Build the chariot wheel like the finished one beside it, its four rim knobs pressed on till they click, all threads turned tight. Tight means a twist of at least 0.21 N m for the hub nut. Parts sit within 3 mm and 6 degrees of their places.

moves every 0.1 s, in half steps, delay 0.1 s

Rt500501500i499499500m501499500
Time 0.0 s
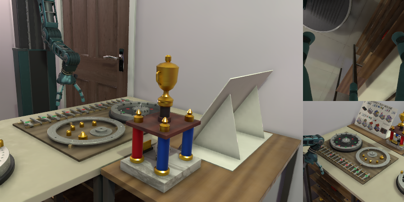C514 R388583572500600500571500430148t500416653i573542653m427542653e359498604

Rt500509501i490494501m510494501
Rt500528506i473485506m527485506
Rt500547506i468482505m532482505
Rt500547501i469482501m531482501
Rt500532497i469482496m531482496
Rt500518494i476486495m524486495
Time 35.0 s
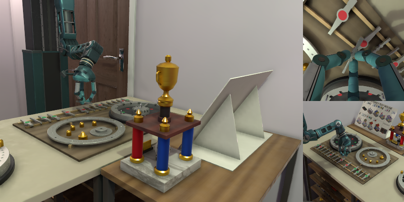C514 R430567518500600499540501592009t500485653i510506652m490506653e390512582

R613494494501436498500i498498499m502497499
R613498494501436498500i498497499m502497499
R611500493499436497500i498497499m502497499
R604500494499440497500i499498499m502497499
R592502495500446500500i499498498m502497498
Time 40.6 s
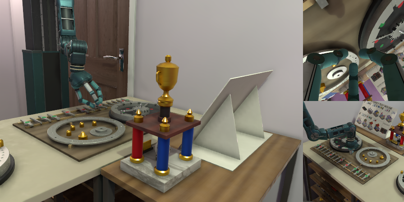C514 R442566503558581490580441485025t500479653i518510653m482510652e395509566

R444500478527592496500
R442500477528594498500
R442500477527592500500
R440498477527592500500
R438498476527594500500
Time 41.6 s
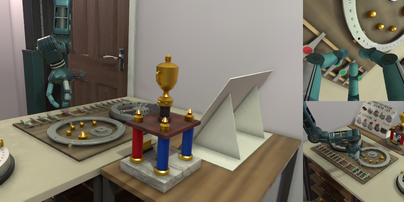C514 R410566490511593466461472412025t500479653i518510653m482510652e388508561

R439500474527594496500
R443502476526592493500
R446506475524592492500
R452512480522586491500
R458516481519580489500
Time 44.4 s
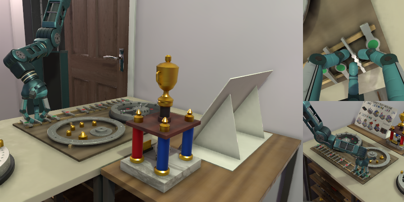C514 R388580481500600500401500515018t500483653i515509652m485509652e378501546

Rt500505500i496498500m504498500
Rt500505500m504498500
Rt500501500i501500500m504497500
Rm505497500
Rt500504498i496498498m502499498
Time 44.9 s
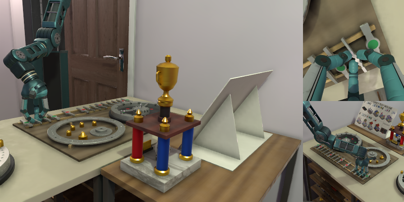C514 R388580481500600500401500515011t500488653i514508653m489506653e378501546

Rm502499498
R500496500
R502480501
R506462505497498501500
R526448515497496501500
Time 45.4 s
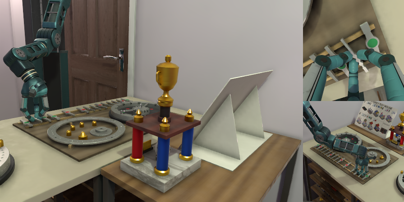C514 R388577481500600500401500514009t500490652i514508653m491505652e378501546

R550444530500494500500
R577454543502492501500
R594470554502490501500
R603486558501488498500
R603496558501488498500
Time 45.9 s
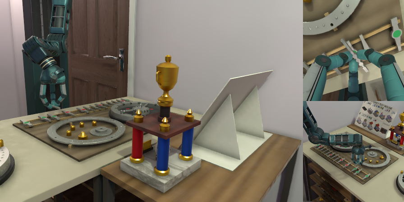C514 R405566491499600499400499507009t500490652i514508653m491505652e384507558

R603502558501488498500
R604502559500488500500
R604500559500488500500
R604500561501488498500
R603500558501488498500
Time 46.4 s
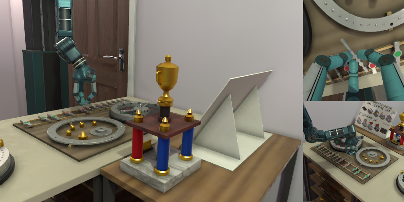C514 R430566505499600499400499497009t500490652i514508653m491505652e391509568

R603500558501488498500
R603500558501490498500
R601500557501490498500
R594500554499490497500
R585502549499490497500
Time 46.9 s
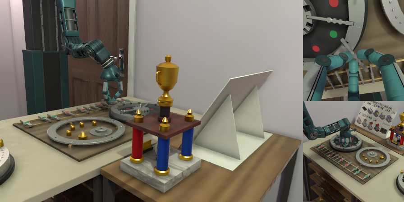C514 R459566522499600500401499486008t500490652i514508653m491505652e398509570

R570508540501492498500
R554518530501494498500
R529526517500496500500
R511528505
R500520500
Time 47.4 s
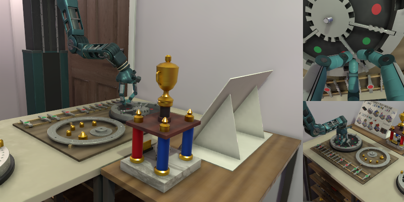C514 R473571530499600499402499481008t500490652i514508653m491505652e406507570

hold
R498500499501500498500
hold
hold
R501500503496504500500
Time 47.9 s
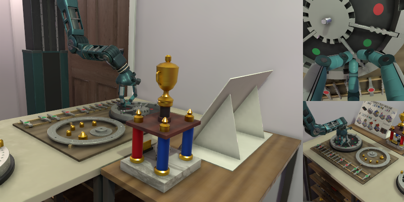C514 R473572530500600500402500481008t500490652i514508653m491505652e406507570

R503502504493506501500
R503504504495504502500
R502504501
R500506500
R500508500
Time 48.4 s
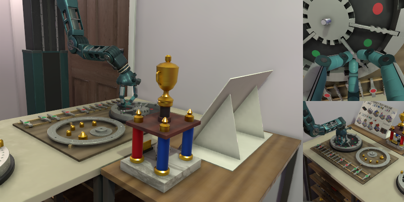C514 R474573531499600496401499483008t500490652i514508653m491505652e406508571

R500510500
R500508500
R500506500
hold
hold
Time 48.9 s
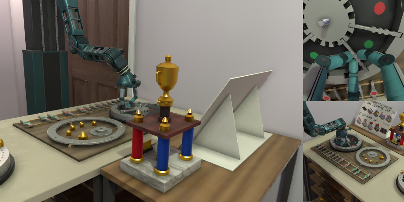C514 R474575531499600496401499483008t500490652i514508653m491505652e406508571

hold
Rt500501500i497499499m501500500
Rt500501500i499500500
Rt500499500i501500500m499501500
Rt500498500i502501500m498501500
Rt500497500m497502500
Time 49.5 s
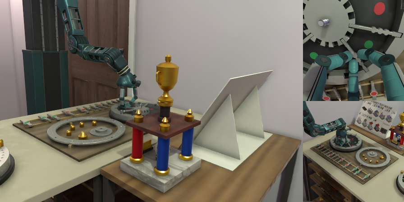C514 R474575530499600496401499483010t500489653i515509653m490506652e406508571

Rt500497500i503501500m497502500
Rt500492500i505503500m494503500
Ri503502500
Ri500500499
Ri499499500
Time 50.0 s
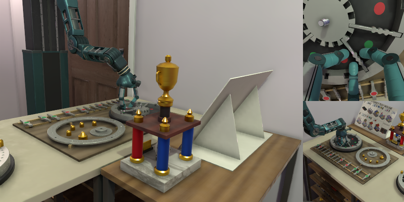C514 R474575530499600496401499483023t500481653i519511653m485509652e406508571

R500488500
R497468501
R485454512500490500500
R460450531502472501500
R434460552504452502500
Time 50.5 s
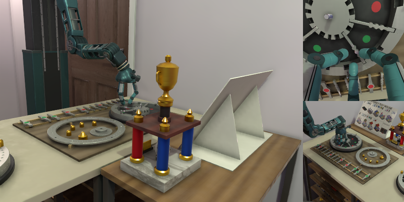C514 R472569532500600496402499478024t500480653i518510653m483510652e404508572

R416478565504436502500
R410498571504432502500
R414514569504436502500
R429530556504448502500
R449544539504462502500
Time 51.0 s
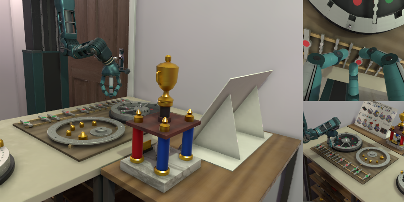C514 R450566549500600498427499431024t500480653i518510653m483510652e391512582

R470548523502476501500
R487542509
R496530503
R500514500502500501500
hold
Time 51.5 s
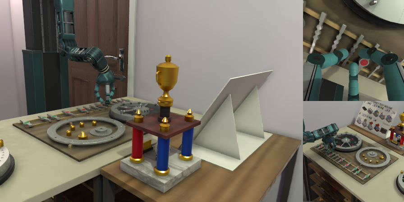C514 R445576553500600499438500422024t500480653i518510653m483510652e387513586

hold
hold
R500504500
R502510501
R502516501
R503516499
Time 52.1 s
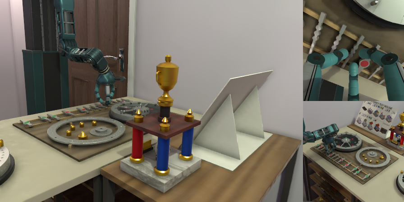C514 R445577553500600500438500421024t500480653i518510653m483510652e387512585

R500514500
R500510500
hold
R500502500
hold
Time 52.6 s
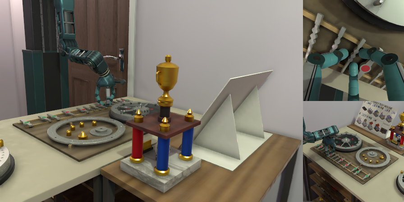C514 R445580553500600500438500421024t500480653i518510653m483510652e388512585

hold
Rt500504500i497498500m502499501
Rt500506500i495497500m503498501
Rt500506499m504498500
Rt500506500i495497500m505497500
Rt500506500i495497500m505497500
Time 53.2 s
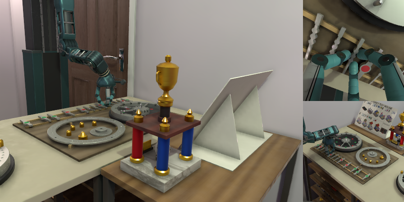C514 R445580553500600500438500421015t500485653i514508653m486508653e388512585

Rt500500499i495497500m505497500
Rt500499499i498499499m506496499
Rm507496499
Rt500506498i495497497m503498497
Ri496497498m502499498
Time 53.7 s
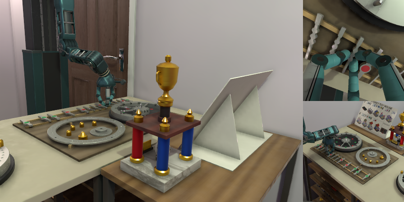C514 R445580553500600500438500421009t500484653i511506653m491505654e388512585

R500498500
R501480498
R505458494500504500500
R519442476500518500500
R538438456500534500500
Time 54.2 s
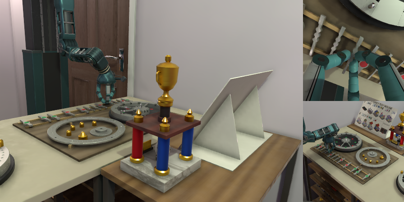C514 R446575552500600500436500423008t500485653i510506652m490506653e388512585

R557448432500550500500
R571464417500562500500i498497499m502497499
R578480407500568500500i498497499m502497499
R581492406500570500500i498497499m502497499
R581498406498572499500i498497498m502497498
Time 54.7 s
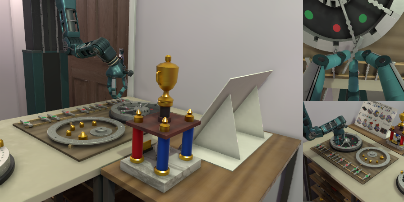C514 R462565533500600501407500463009t500485653i510506653m490506653e398510574

R578500407498570499500i498497498m502497498
R573502413498566499500i498497499m501497499
R566504421498560499500i498497499m501498499
R555518436496548498500i498497499m501498499
R539530453496536498500i498497499m502497499
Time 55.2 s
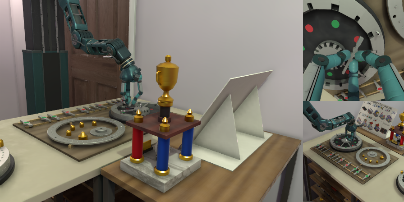C514 R481565510500600501402500521009t500485653i510506653m490506653e415501560

R519538476497520501500i498497499m502497499
R506534492i498497499m502497499
R500522500i497497498m502497498
Ri497497498m502497498
Ri497497498m502498499
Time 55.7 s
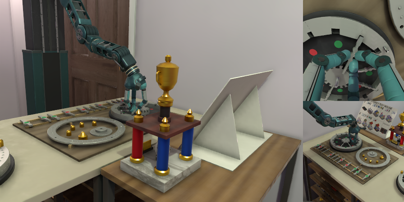C514 R485572505500600500406500533008t500485653i510506653m490506653e422495554

Ri498497499m501498499
R499502502498500499500i498497499m502498499
R499504502495504497500i498497499m502497499
R498504504491506496500i497497498m502498499
R501504503493504496500i497497498m502498499
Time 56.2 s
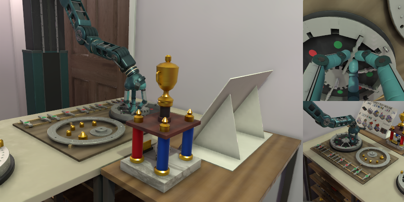C514 R485573506501600497406502535009t500485653i510506653m490506653e421496555

R499506502i497497498m502498499
R500506500i498497499m502498499
R500508500i498497499m502498499
R500508500i498497499m502498499
R500510500i497497498m502498499
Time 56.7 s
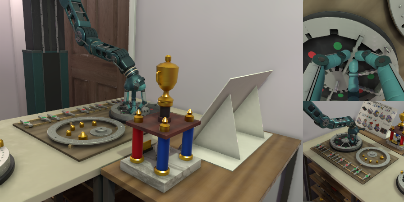C514 R485574506502600495407504536009t500485653i510506653m490506653e420497557

Ri497497498m502498499
Ri497497498m502498499
Ri498497499m502498499
Ri498497499m502498499
Rt500504499i498498499m501498499
Rt500501499i499499499m500499499
Rt500499500i501500500m499500500
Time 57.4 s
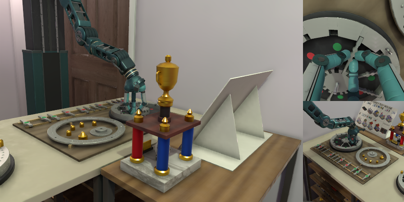C514 R485575506502600495407504536009t500485654i509505653m490506653e421497556

Ri501501500m499501500
Rt500498500i502501500m498501500
Rt500498500i502501500m497502500
Rt500495499i506504500m494504500
Ri507504500m494504500
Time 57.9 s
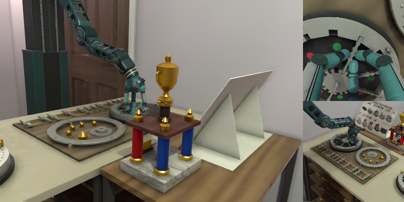C514 R485575506502600495407504536013t500482654i511507653m488507653e421497556

Rt500498499
hold
R500496500t500501500
R499480502
R491464504500496500500
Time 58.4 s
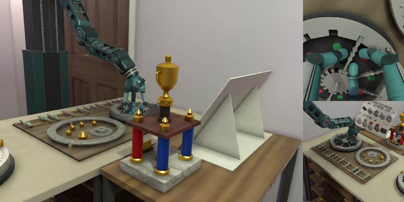C514 R485575506502600495407504536025t500479653i518510653m482510653e421497556

R465466516499478502500
R431478530499458502500
R405490542501442503500
R392496546503434504500
R389500547503430504500
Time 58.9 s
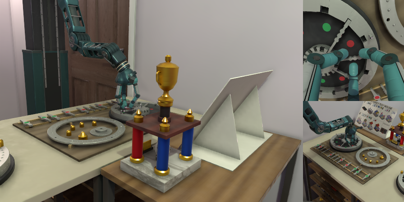C514 R473568511502600495401503511025t500480653i518510653m482510653e408505563

R389502547503428504500
R390502550503428504500
R391502548504430506500
R397504544504434506500
R408506541504442504500
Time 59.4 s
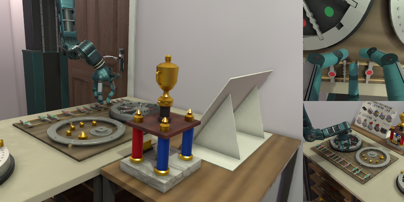C514 R444568524502600497413500450025t500480653i518510653m482510653e393510573

R426518532504454504500
R445530524503464504500
R469536513503480504500
R488532505
R498520499
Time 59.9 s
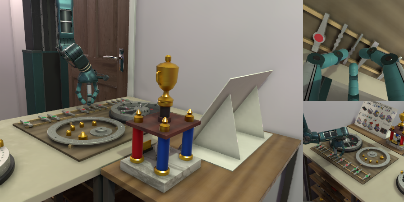C514 R427573532500600499438500422025t500480653i518510653m482510653e389512578

R501508498500500500500
hold
hold
R500504500
R503510499
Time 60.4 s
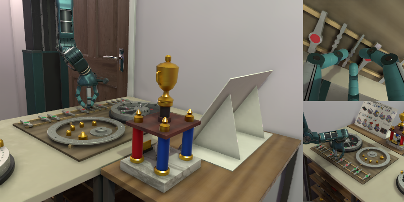C514 R427576531500600500438500422025t500480653i518510653m482510653e389512577

R503514499
R500516500
R500516500
R500512500
hold
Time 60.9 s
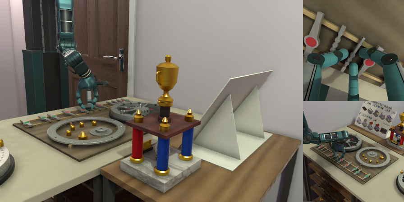C514 R427580531500600500438500422025t500480653i518510653m482510653e389512577

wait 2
Rt500506500i494497500m505497500
hold
Rt500506499i494497499m506497499
Rt500506500i494496499m506497499
Rt500501500i494497500m505497500
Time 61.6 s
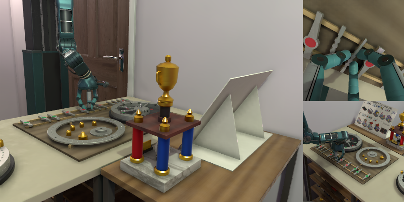C514 R427580531500600500438500422014t500485653i513508653m486508653e389512577

Rm505497500
Rt500504498i497498498m502499498
Rt500506498i497498497m502498498
R500490500
R502472501
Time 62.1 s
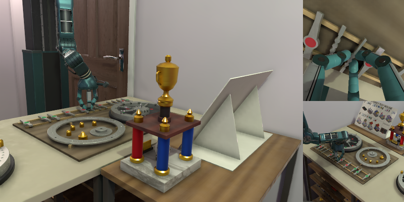C514 R427580531500600500438500422010t500486653i510506653m489506653e389512577

R514454503500502500500
R535444506500506500500
R560444510500510500500
R585452514500514500500
R604468516500518500500
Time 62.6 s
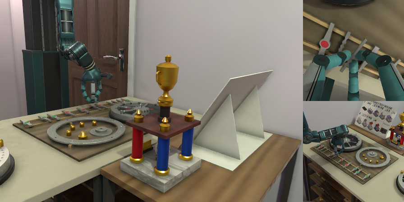C514 R432570532500600499436500423010t500486653i511506653m489506653e390511577

R612484518501518498500
R612496518501520498500
R612498518501520498500
R605502517501518498500
R597504515499516497500i498497499m502498499
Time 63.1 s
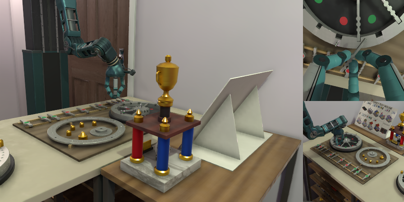C514 R462565537499600500423499436009t500486653i511506653m489506653e401509572

R580514511498514499500i498497499m502497499
R559526507500512500500i498497499m502497499
R536534505i498497499m502497499
R514534503499502497500i498497499m502497499
R502524501i498497498m502497498
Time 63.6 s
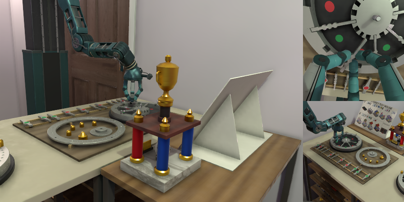C514 R481569540499600500417499445010t500486653i511506653m489506653e413505568

R497512501i498497498m502497498
Ri498497498m501498498
Ri498497499m501498499
Ri498497499m501498499
R500502500504502497500i498497499m502497499
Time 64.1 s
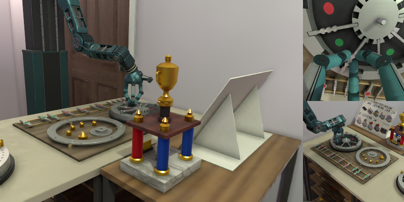C514 R481573540500600499416500445010t500486653i511506653m489506652e413505568

R500502500509504491500i498497499m502497499
R498504499511504492500i498497499m502497499
R499504497i498497498m501498499
R501506498i498497498m501498499
R502508501i498497498m501498499
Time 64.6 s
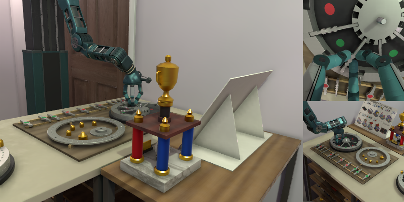C514 R481573540505600505415507447010t500486653i511506653m489506652e412505567

R502508501i498497499m502497499
R500508500i498497499m502497499
R498508499i498497499m502498499
Ri498497499m501498499
Ri498497499m501498499
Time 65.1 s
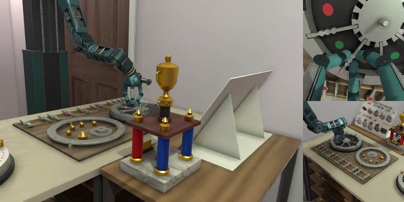C514 R481575540504600505415506447010t500486653i511506653m489506653e413504567

Ri498497499m501498499
Ri498497499m502498499
Rt500503499i499499499m501499499
Rt500499500i500500499m501500500
Ri501501500m499501500
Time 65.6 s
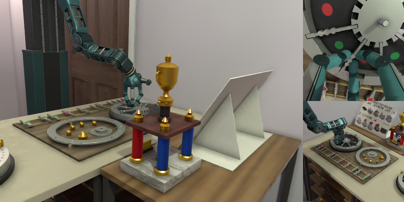C514 R481576540504600505415506447010t500486654i511506653m489506653e413504567

Rt500499500i502501500m498501500
Rt500498500i502501500m497501500
Rt500497500i503502500m497502500
Rt500494499i506503500m495503500
Rt500496499
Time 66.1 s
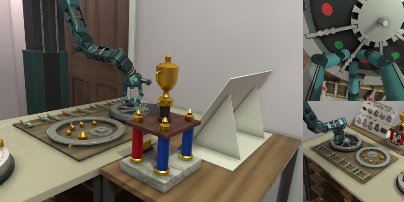C514 R481576540504600505415506447017t500482654i514508653m486508653e413504567

Rt500498499
hold
R500488500t500501500
R500470500
R483454494500506500500
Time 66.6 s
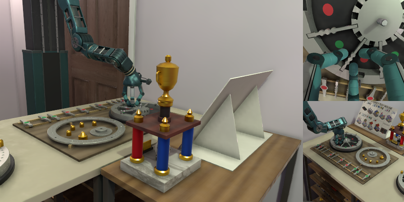C514 R481574540504600505415506447025t500479653i518510653m483510652e412504567

R453450483500518500500
R420460471499528502500
R398478462500536504500
R387492457500538504500
R385500453500540504500
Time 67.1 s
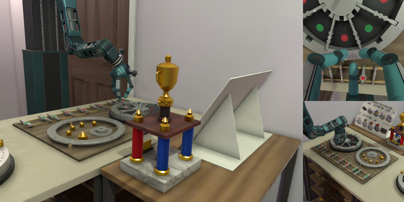C514 R464565534504600504406505466025t500480653i518510653m482510653e401509572

R385502453498542504500
R386502456497542505500
R386500456497540505500
R387500454497540505500
R390506456498540504500
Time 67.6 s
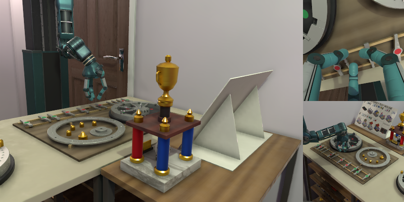C514 R434564522503600502400503502025t500480653i518510653m482510653e388512580

R399516460498536504500
R417528465497528505500
R439542474497520505500
R464546486498512504500
R485542495499506502500
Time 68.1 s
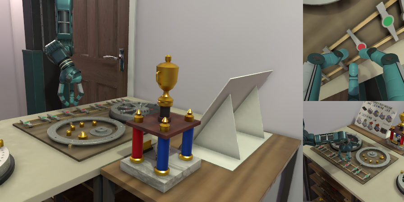C514 R412571513500600500404500528025t500480653i518510653m482510653e384512583

R496530498
hold
hold
hold
hold
Rt500508500i510506500m507496500
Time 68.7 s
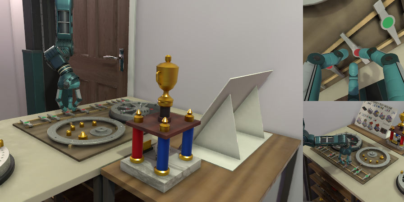C514 R411576513500600500404500530025t500480653i518510653m482510653e384512583

hold
hold
hold
hold
hold
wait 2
